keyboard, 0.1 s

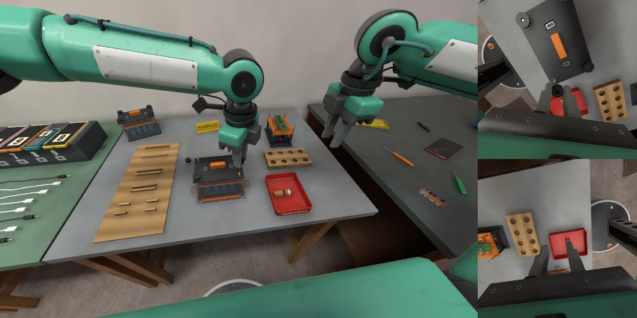R 239 252 332, 0 100 0, 15 0 -99, 31. L 3 301 301, 0 100 1, 45 -1 89, 20. Base. Head -8 45. Camera 457, 0 70 71, 100 0 0

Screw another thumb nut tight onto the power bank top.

L> x19
